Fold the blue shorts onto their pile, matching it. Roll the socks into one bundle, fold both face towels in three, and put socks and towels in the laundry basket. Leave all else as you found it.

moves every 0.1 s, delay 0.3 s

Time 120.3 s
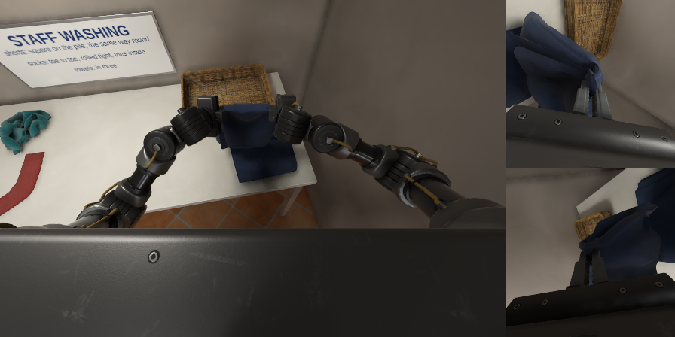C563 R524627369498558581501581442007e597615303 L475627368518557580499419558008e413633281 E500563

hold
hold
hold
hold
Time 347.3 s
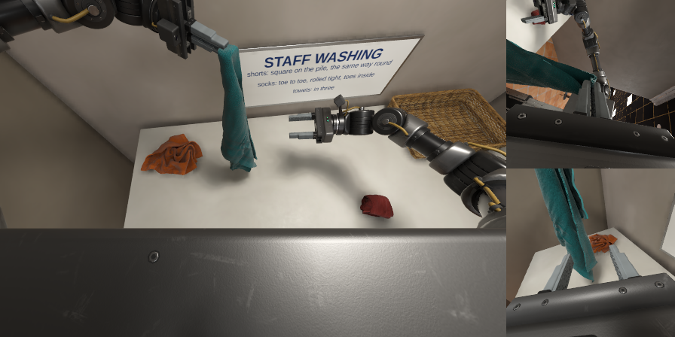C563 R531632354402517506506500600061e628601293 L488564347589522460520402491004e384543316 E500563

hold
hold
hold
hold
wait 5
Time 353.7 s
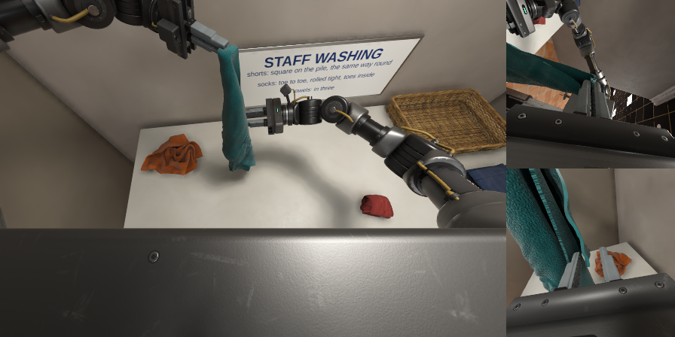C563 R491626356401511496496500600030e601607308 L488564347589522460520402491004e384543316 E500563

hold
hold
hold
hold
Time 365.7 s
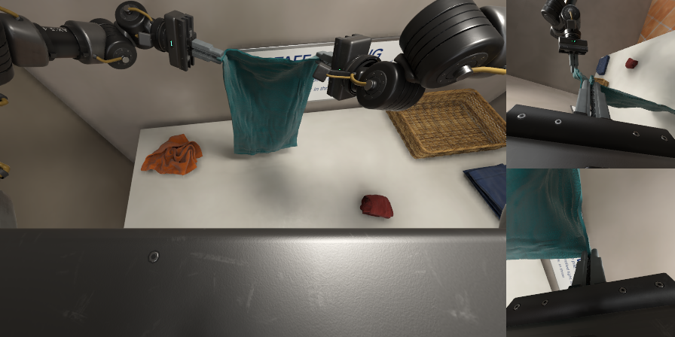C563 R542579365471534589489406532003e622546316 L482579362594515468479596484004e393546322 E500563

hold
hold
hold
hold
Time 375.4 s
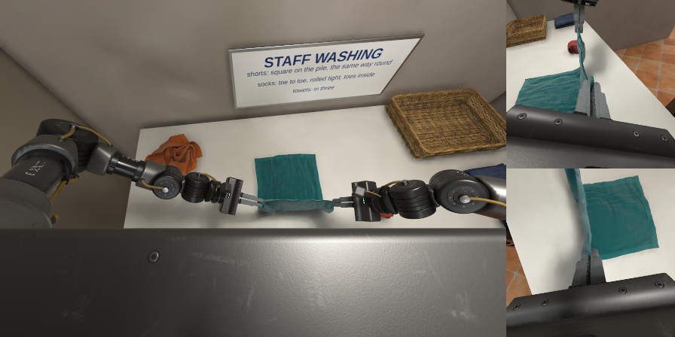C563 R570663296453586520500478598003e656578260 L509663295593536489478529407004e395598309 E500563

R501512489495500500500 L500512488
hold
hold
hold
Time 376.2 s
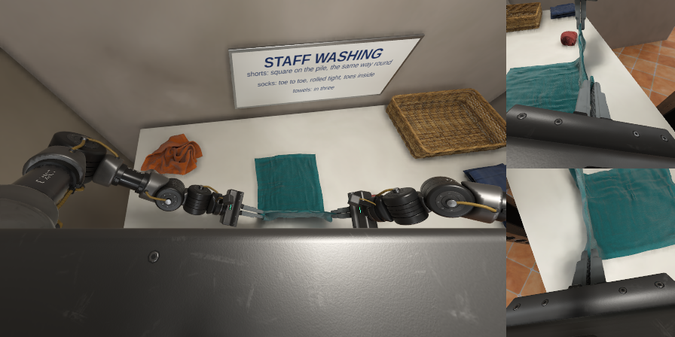C563 R570670290454588511500487599003e655581261 L509669289592539489479524405004e396603306 E500563

R500500499499500500500
hold
hold
hold
hold
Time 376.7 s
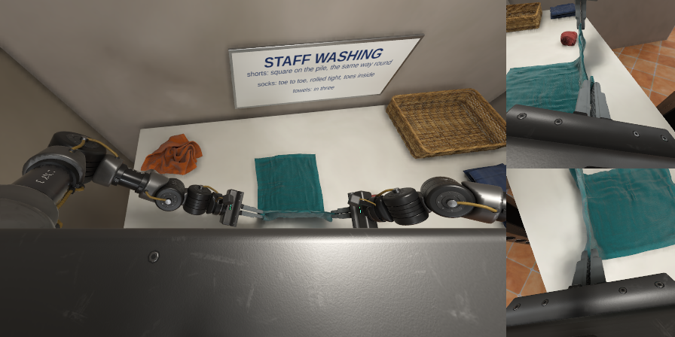C563 R570670290454588511500488599003e655581261 L509669289592539489479524405004e396603306 E500563

R502502504497500499500 L498502503500501502500
R503504509495500498500 L498505507500502503500
R504506513494500497500e492503521 L499507511500502503500
R504508514493500497500e492504521 L500508512501502504500
R504509514493500496500 L500509512502502504500
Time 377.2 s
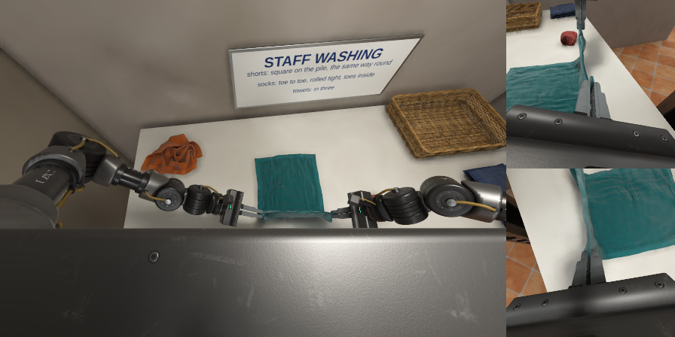C563 R570670291454588509500490599003e654582263 L509669290591540489478524405004e397603307 E500563

R503509513494500496500 L500510512503503504500
R503509513494500496500 L500510511503503504500
R503510513494500497500 L500510512503503504500
R504511514493500497500 L500511513503503504500
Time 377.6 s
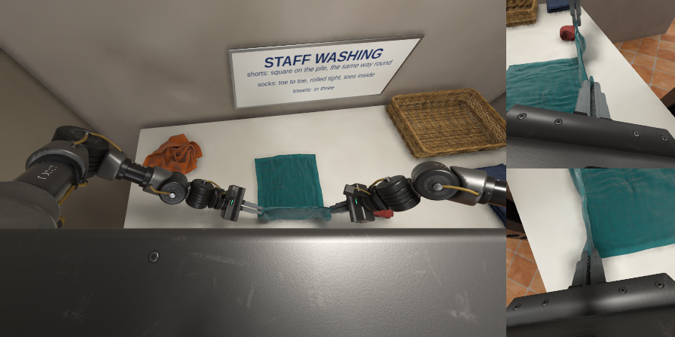C563 R571673296458591502499498600003e650584271 L509673294589543487474524406004e400601309 E500563

R503511515493500496500 L500512514504503504500
R503511515493500496500 L499512514505504504500
R503512516494499496500 L499513514505504504500
R503513516493499496500 L499514515506505504500
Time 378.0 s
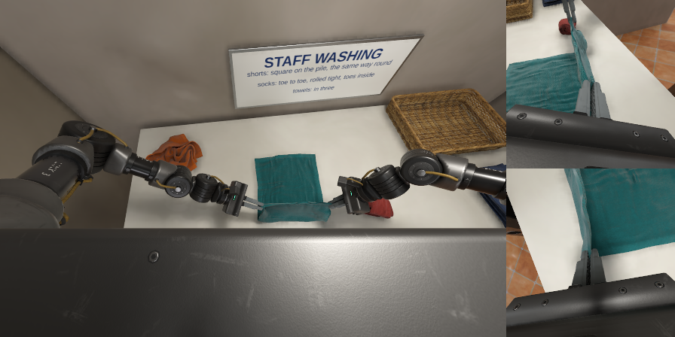C563 R572677301461592494499506600003e646587278 L510677299587548485469527409004e404600312 E500563

R503514517493499495500 L499515517508506505500
R503515518493500495500 L499515518509507505500
R503516519493500495500 L499516518509507505500
R503516518493499496500 L499517516509507504500
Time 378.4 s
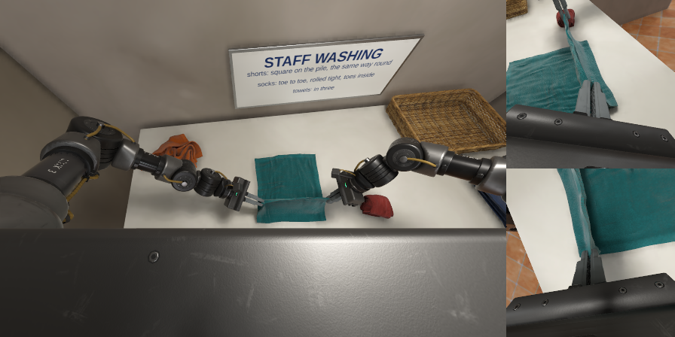C563 R572682307466593486499515599003e640591286 L510681304584553484463532413004e408599315 E500563

R502516516493499495500 L499517516509507504500
R502515514494499495500 L499516514508507503500
R502515513494499495500 L498516513507506503500
R503515511494498496500 L498515510506506503500
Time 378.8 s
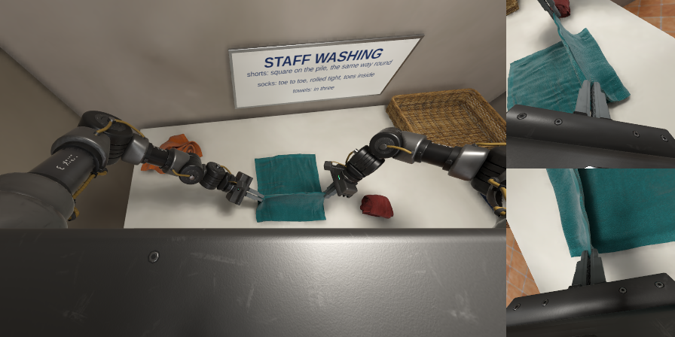C563 R573688314471593477499524597003e631594295 L511688311579559483454539421004e415598317 E500563

R502515510494498496500 L498515509506505503500
R502515508494499496500 L499514508505505503500
R502515508494499496500 L498515508504505503500
R503514507494499496500 L498514507504505503500
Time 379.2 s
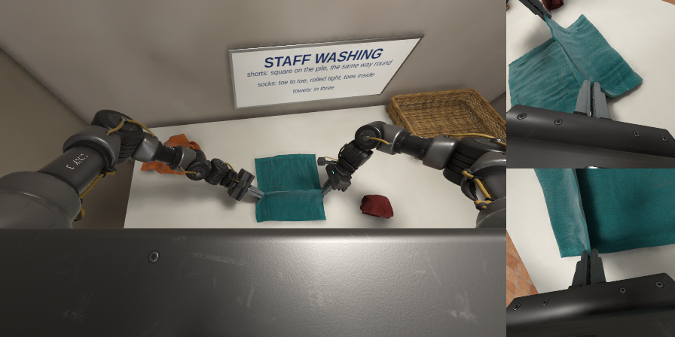C563 R573694319476592469499531595003e621597302 L511693315576563482446544428004e420599318 E500563

R502514507494498496500 L498514506504504503500
R502515504494498496500 L498514505503504502500
R501514504495498496500e466504516 L498513504502503502500
R502509502 L498509502502502502500
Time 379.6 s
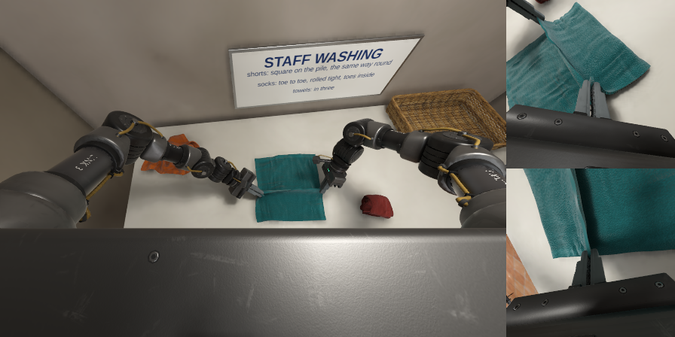C563 R574700322480590462499539592003e610600308 L511699318573566481441546434004e425601318 E500563

R502503502499499498500
L498501500
hold
hold
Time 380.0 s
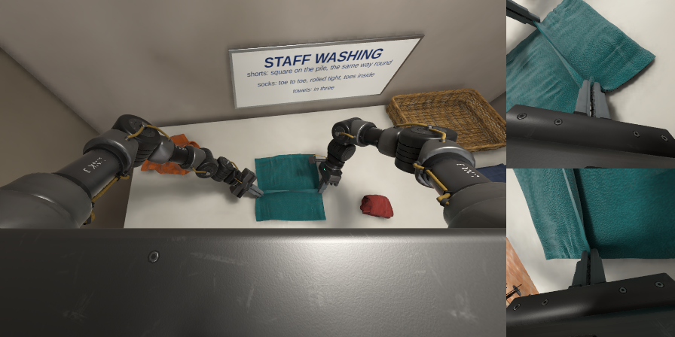C563 R574704323485589457499544590003e601601312 L511703319571568480438547438004e428602317 E500563

R501500502 L498501502
R500500505 L497501503
R500500508 L498500504
R499500508500500500510 L498500504500500500510
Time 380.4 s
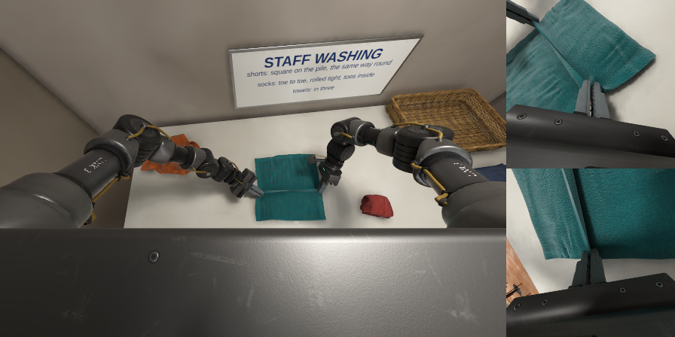C563 R574704324485589456499544590003e600601313 L511703319571568480437547438004e428602317 E500563

R500500505500500500506 L498500504500500500504
R501499502500500500510 L498500503500500501509
hold
R500498500500500500511 L500498501500501500513
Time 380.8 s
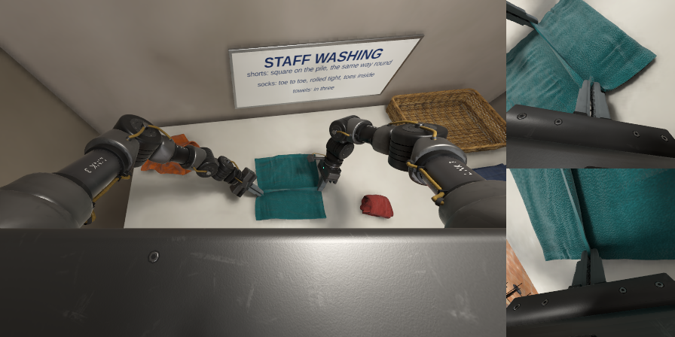C563 R574704326485589456499544590007e597601314 L510703321571568480437547438012e428603317 E500563

R499499500 L500498501
R499498501500500500506 L500498502500500500506
hold
R500498501 L500498501
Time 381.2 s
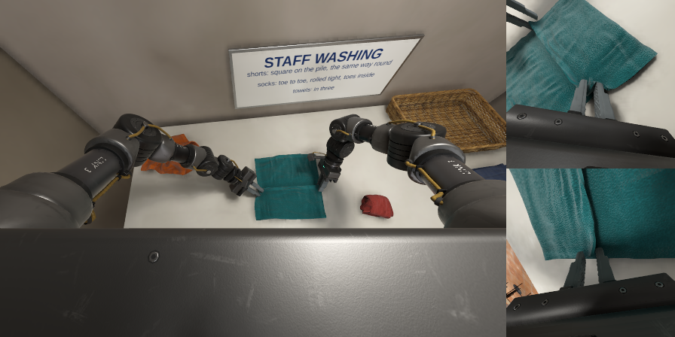C563 R574704327485589456499544590020e597601314 L510703321570568480437547438020e428602318 E500563

R501496501 L498495501
R501492503 L495492502
R501488505 L493490503
R502486506e506486506 L491488504
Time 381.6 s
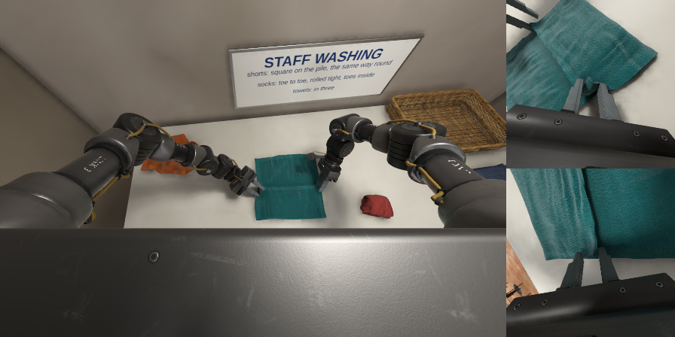C563 R574703327485589456499544590026e597600314 L510702322570568480437547438026e428601318 E500563

R502484507 L490486505
R503484507 L490485504
R502484507e504485507 L491485504
R502485506e504485507 L491486503
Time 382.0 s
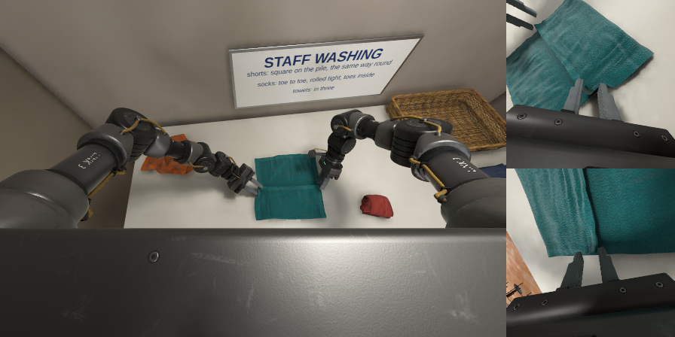C563 R574699329485589456499544590026e600596316 L507698323570568480437547438026e424597320 E500563

R501486505e503486506 L491488503e493487505
R501489504e503491504 L493490502
Re501494503
hold
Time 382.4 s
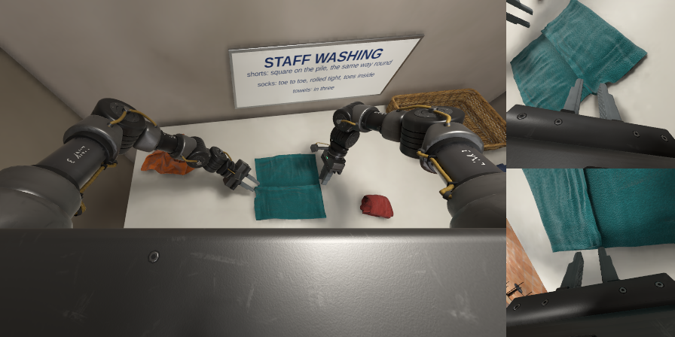C563 R575693332485589456499544590026e601590318 L503692325570568480437547438026e420592322 E500563

L500500500
hold
hold
R499500510503500499500 L502500511498494504500
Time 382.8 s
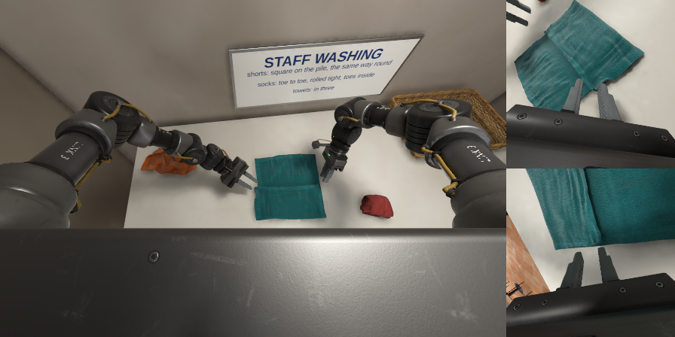C563 R575691333485589456499544590026e602589319 L502691325570568480437547438026e419590322 E500563

R499501519506499498503 L505501521495487508503
R499501526508499498500 L508501529494483510500
R500502526509499498504 L507502528494483510504
R499502525509500498500 L506502527494483510500
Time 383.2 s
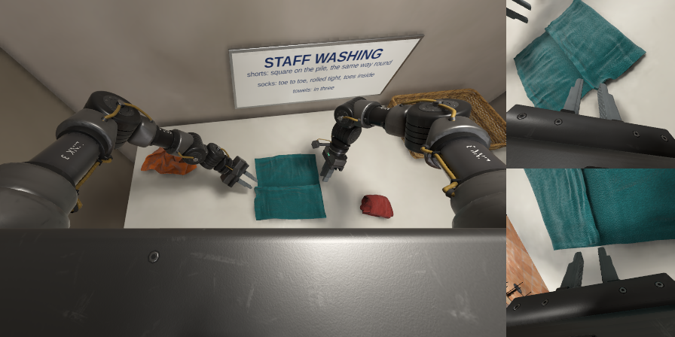C563 R575691336486590459499541591026e601588320 L503691329568571483440542432026e421590323 E500563

R499502523509500498500 L505502526494483511500
R499502522509500498500 L506502524494483511500
R500502521509500498500 L504502523495483511500
R499503521509499498500 L504503521494483510500
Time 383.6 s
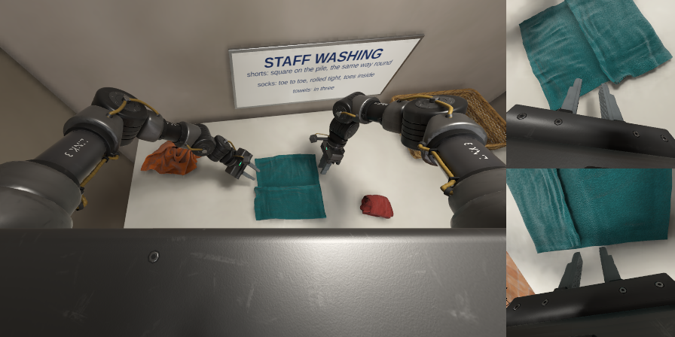C563 R575692345489595470500530595030e599588321 L505692339561579491452528417030e426589324 E500563

R499504520509499498504 L503503520494483510504
R499504518509499498500 L503503518494483511500
R499504517509500498505 L502503517494483511500
R500504516508500498500 L501503516494483511500
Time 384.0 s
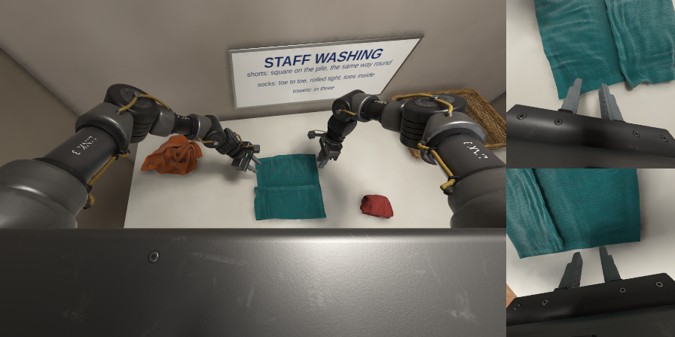C563 R574693353491598481499519598030e598587321 L507693348551586497470515406034e433588325 E500563

R500504515508500498500 L501503514494483510500
R499504514509499498500 L501503512494483511500
R499505512508499498500 L499504511495484510503
R499506510506500499500 L500504510497489507500
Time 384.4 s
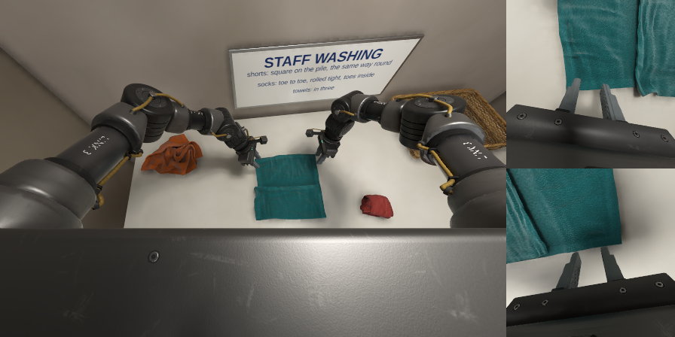C563 R574694360494599492500508600035e598588321 L507694354539592500490504401034e443587325 E500563

R499507509 L500506510
R499509508 L501508509
R498511508 L501511508
R498513507 L500514507
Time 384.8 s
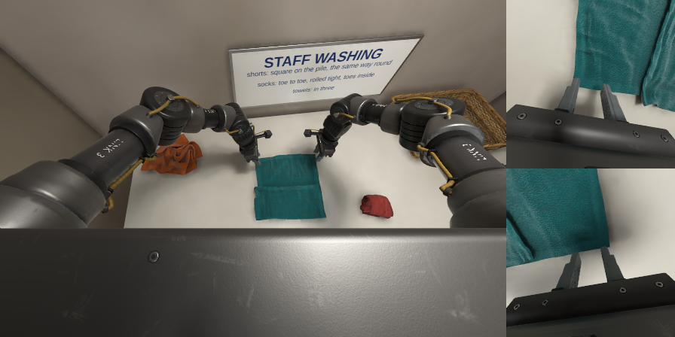C563 R574697364495600500499500600035e598589320 L507696358530595500506498400037e452589324 E500563

R499514506 L500515506
R499515504 L500516505
R499515504 L501515504
R500509503 L501510502
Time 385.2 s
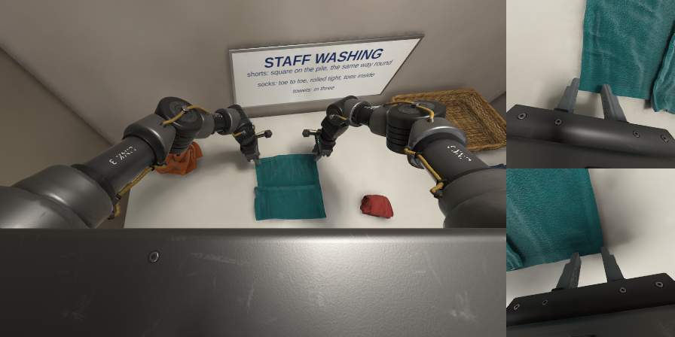C563 R573701367495600500499500600035e591593321 L508701361530595500506498400037e459594320 E500563

R500504501
hold
L500500500
hold
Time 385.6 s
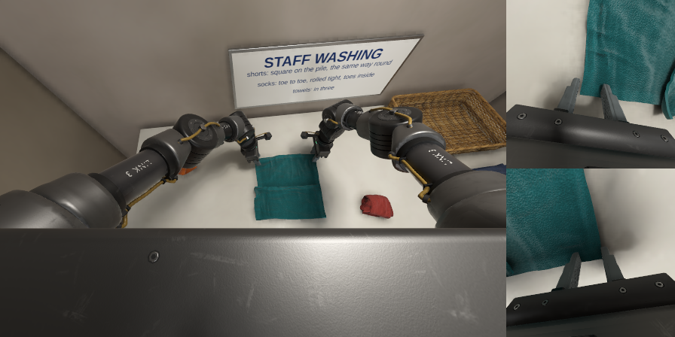C563 R573705368495600500499500600035e585597320 L508705362530595500506499400037e465599315 E500563

hold
R500501501 L502501499
R499502502 L503502499
R498503502 L504503499
R498502502 L503502500
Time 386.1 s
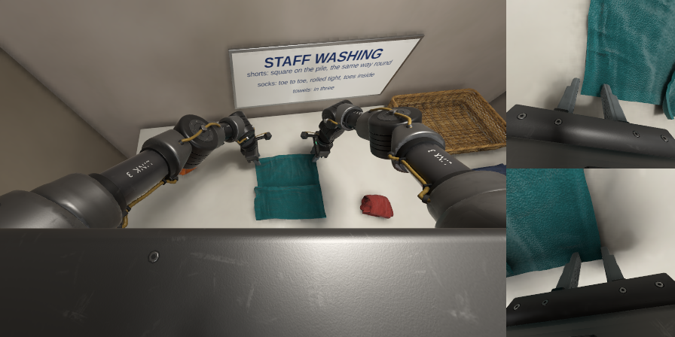C563 R573705368495600500499500600035e584597321 L508705362530595500506499400037e465600315 E500563

hold
R500500501
hold
hold
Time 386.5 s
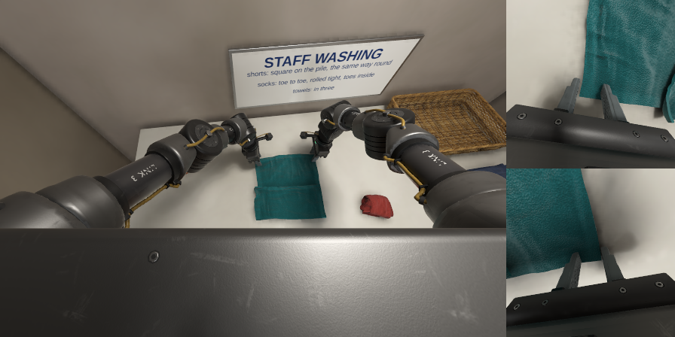C563 R573706369495600500499500600035e581598320 L509706362530595500506499400037e468601312 E500563

hold
L500501500
R500502500 L501502500
R500503500
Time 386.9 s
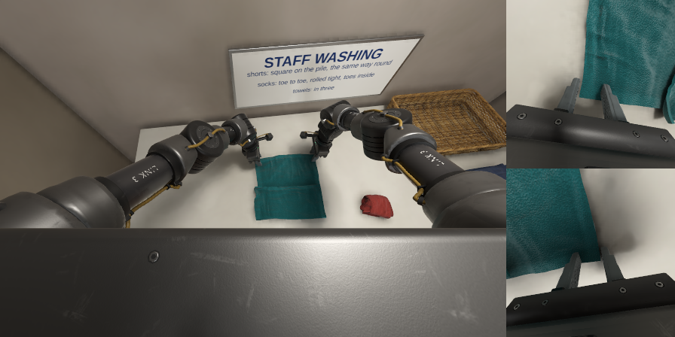C563 R573706369495600500499500600035e581598320 L509706362530595500506499400037e468601312 E500563

R499503499 L501502500
R499503499 L501503500
R499503499 L501504500
R500503500 L501503500
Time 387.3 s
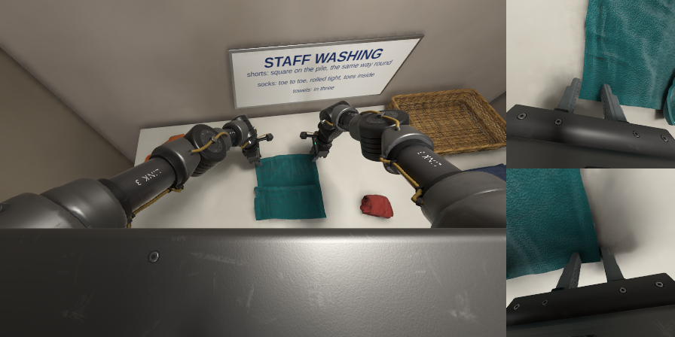C563 R573707369495600500499500600035e579599320 L509706362530595500506499400037e470603311 E500563

R500503500 L501502499
hold
hold
L500502500500500500497
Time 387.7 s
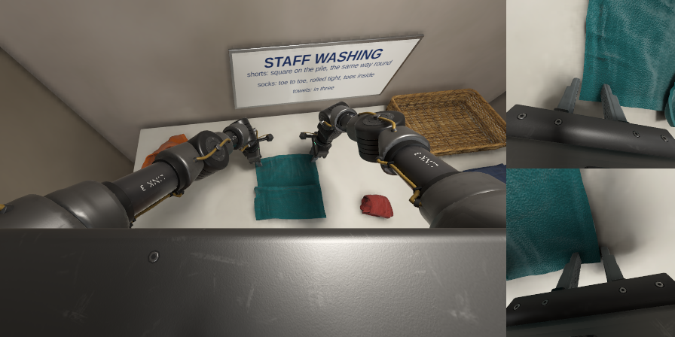C563 R573708369495600500499500600035e577600320 L510707362530595500505499400037e471605309 E500563

hold
hold
hold
hold
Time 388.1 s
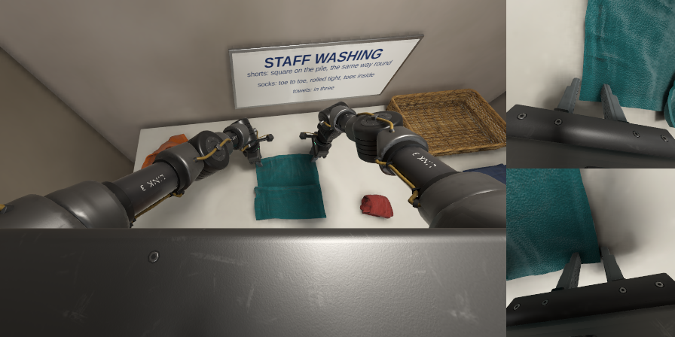C563 R573708369495600500499500600035e577600320 L510707362530595500505498400034e471605309 E500563

R500503500500500500496 L500502501500500500497
hold
hold
R500502500 L499503500
R500502500500500500495 L499503500500500500495
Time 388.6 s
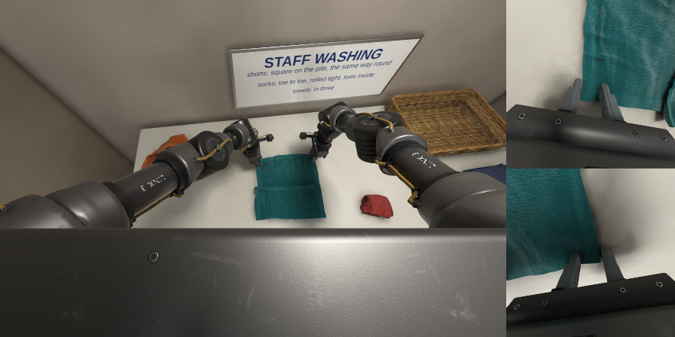C563 R573708369495600500499500600031e576600320 L510707362530595500505498400031e471605309 E500563

hold
R500503501
hold
R500503501500500500495 L499503500501500500496
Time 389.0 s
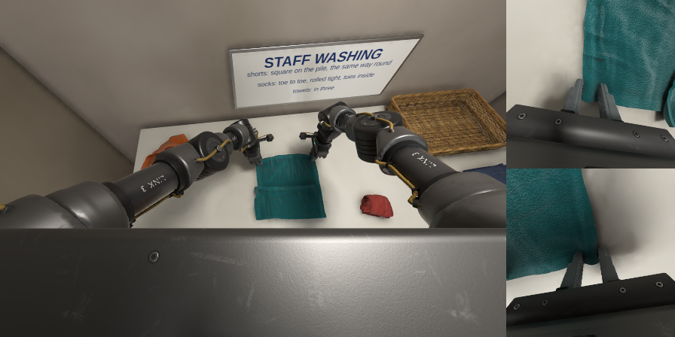C563 R572708369496600499499501600026e577600320 L510707362530595500505498400026e471605309 E500563

hold
R501502501
hold
R501503501501500500496 L499503501500500501495
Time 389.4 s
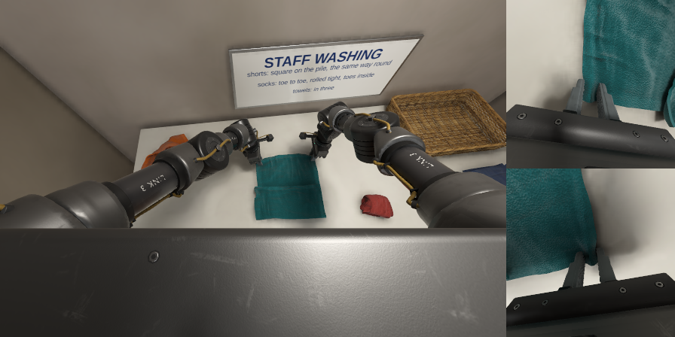C563 R572708369496600499499501600021e575600320 L510707362530595500505498400022e471605309 E500563

hold
hold
L499502501
R501502500500500500495 L499502501500500500495
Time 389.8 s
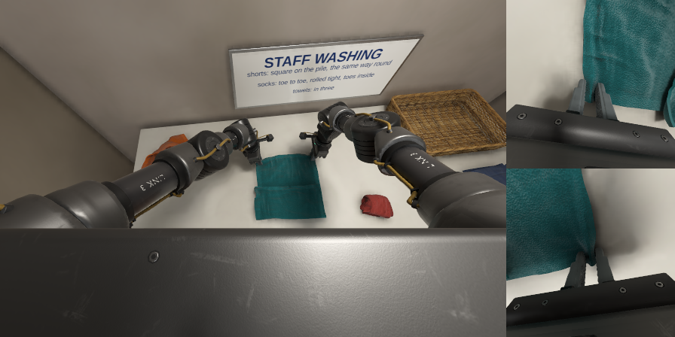C563 R573708369495600500499500600017e577600321 L510707362530595500505498400017e471605309 E500563

L500503501
R500503501
hold
R500503500500500500496 L499503500500500500497
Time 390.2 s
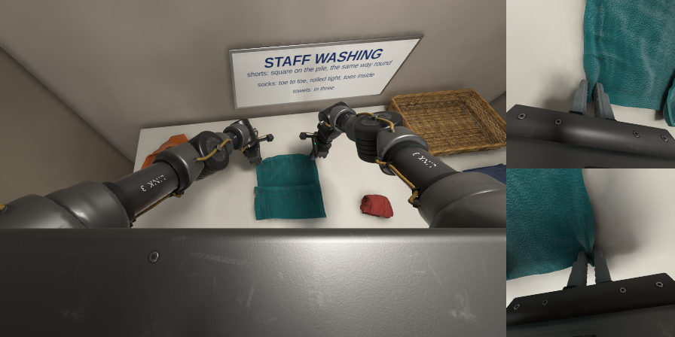C563 R573708369495600500499500600012e578600320 L510707362530595500505498400013e471605309 E500563

L499503500500500500497
hold
hold
R500502501500500500497 L499503501500500500497
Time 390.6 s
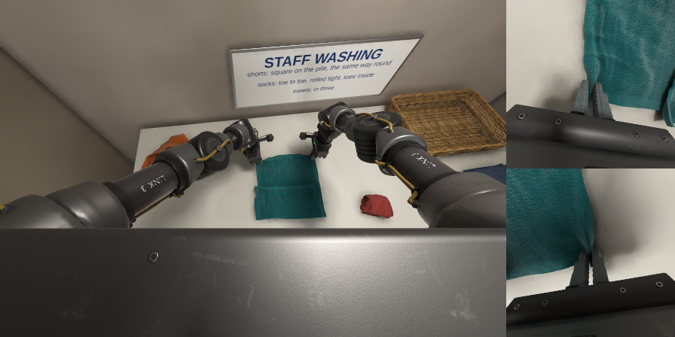C563 R573708369495600500499500600008e577600320 L510707362530595500505498400009e471605309 E500563

hold
hold
hold
R501503500
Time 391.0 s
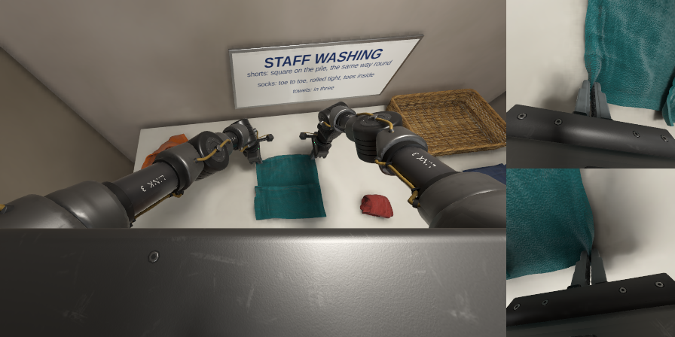C563 R573708369495600500499500600005e577600321 L510707362530595500505498400005e471605309 E500563

R501503500500500500490 L499502501500500501490
hold
hold
L499503500
hold
